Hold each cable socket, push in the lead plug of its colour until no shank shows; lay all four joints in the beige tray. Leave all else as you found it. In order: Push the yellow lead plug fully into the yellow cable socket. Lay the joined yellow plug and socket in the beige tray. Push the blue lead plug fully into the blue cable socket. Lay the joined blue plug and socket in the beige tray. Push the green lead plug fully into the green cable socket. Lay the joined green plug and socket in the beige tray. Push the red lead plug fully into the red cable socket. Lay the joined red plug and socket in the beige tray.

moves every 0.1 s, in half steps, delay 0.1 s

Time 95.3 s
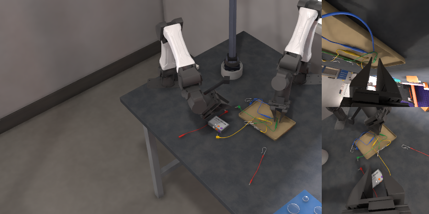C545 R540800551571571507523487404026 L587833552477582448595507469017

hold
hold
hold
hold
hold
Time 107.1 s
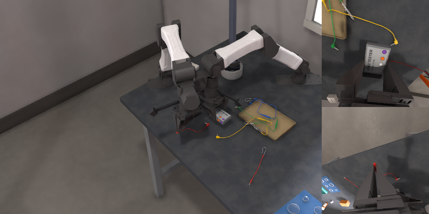C545 R489804516508597476452525584006 L526825557494600501429497430051

R496482458
R497494478
hold
hold
hold
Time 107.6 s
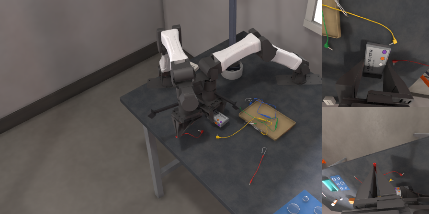C545 R489799509509595471453529583006 L525826556494600501429497430051

hold
R499506496503500499500
hold
L490504503499502502500
L487504500498500506500
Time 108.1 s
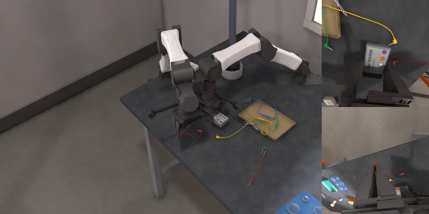C545 R489800510509596472453529584006 L525826556494600501429497430051

L486504497497500509500
L488516498
L494528498
L498534499498500506500
L496534499498500506500
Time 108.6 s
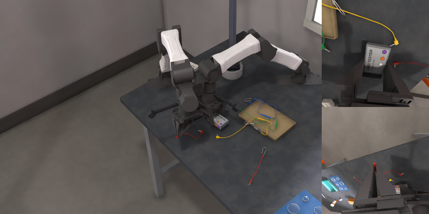C545 R489800510509596472453529584006 L526831556495600502429498430051

L498530499499500504500
L500528500499500502500
L498520499
L500518500500500500524
hold
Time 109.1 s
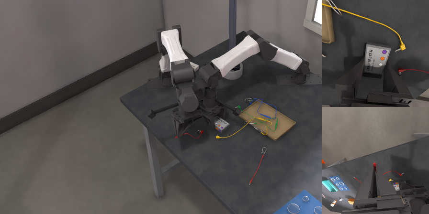C545 R489800510509596472453529584006 L527836557496600502429498430052

L496518499
hold
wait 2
R472496496498506499500 L501466490499488504500
R445486500494512498500 L513418481498474506500
R430486501494516498500 L515394457495452515500
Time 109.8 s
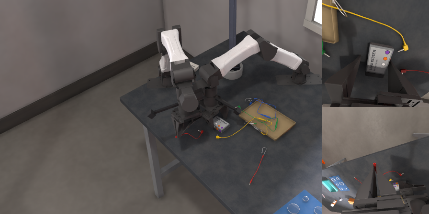C545 R487799509508596472454529584006 L528835557498600503430501429075

R425486503494518498500 L513380426491430526500
R443486505 L514398395489412536500
L516422376488402545460
L517442368488398547460
L514458365487398548465
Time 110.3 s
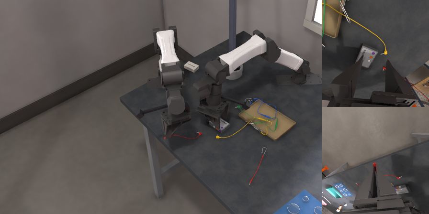C545 R477800510506596472461529588006 L532823543485599495463489408039

L511478366490398547500
L511492366492400546500
L515492363492400546500
R502484501494500498500 L515492361493400549500
L519494358493402550500
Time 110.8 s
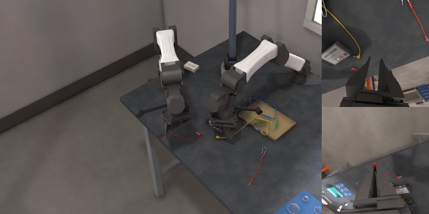C545 R477800510506596471461529588006 L537821522472593478516482403026

L520500359495404551500
L523500357496406554500
L523494351494406557500
L523488347491410561500
L524490347491414562500
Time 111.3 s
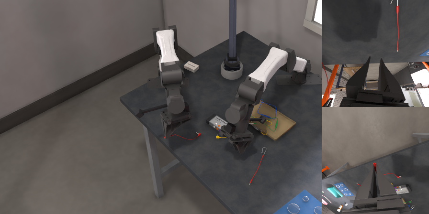C545 R477800510506596471461529588006 L544820500466585459564489424026

L527510359493422557500
L528534378495434549500
L528556410498450535500
L523570442503468522500
L514566471
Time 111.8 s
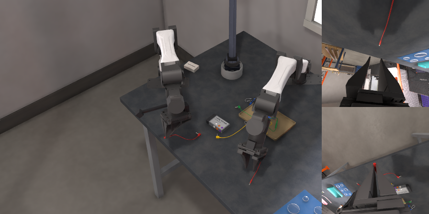C545 R477800510506596471461529588006 L551821482464574444587504451026

hold
hold
hold
L491540495503500503489
L488548498501500503500
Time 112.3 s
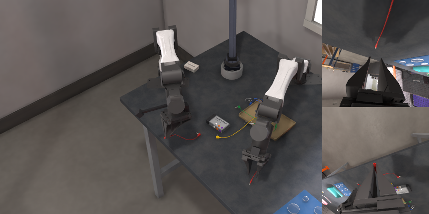C545 R477800510506596471461529588006 L552824480465574443589507454016

L483564500
L480578503503502503500
L482586509506502502500
L482584509506502502500
L485578512506502500500
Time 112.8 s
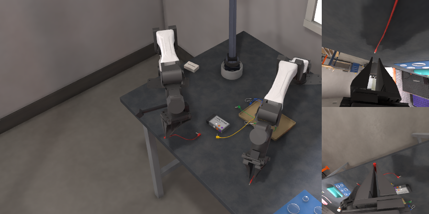C545 R477800510506596471461529588006 L551830480464574443588507454015

L486570514506502500500
L486558514506502500500
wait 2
L498548516510502497500
L508550520513500494484
L510552520
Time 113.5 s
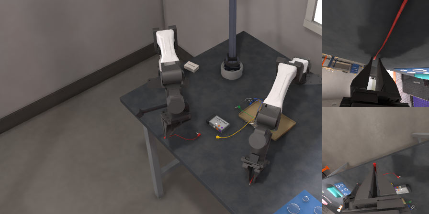C545 R477800510506596471461529588006 L551834481465574443588507454013

hold
hold
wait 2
R506500502501520485500 L501482522511500500500
R512512502508542471500 L493416519507496509500
R518514502513562458500 L473358516504492525500
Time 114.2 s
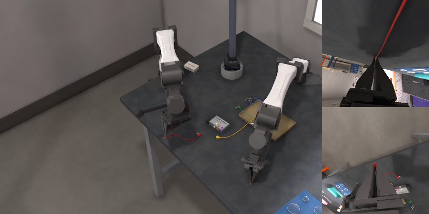C545 R477800510506596471463529588006 L551834480465574443589506454003

R526514499515578446500 L447310511498488548500
R527514495520586439500 L418296509492484576500
R527518501525590437500 L401308527493482597500
R529514502528592433500 L396336548499484610500
R532510501528592433500 L396372565509490613500
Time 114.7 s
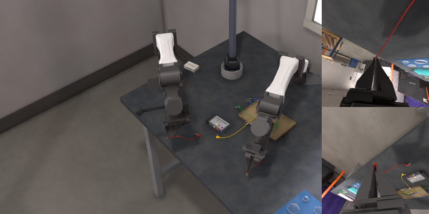C545 R480800508520593470503530595006 L545813483453566441588527460003

R532506499530590432500 L399404575517496612500
R533504497530588432500 L401420582525504609500
R534502487530586432500 L405418589530510606500
R533500480529584430500 L408408592533516605500
R531498477531582430500 L411416596539522601500
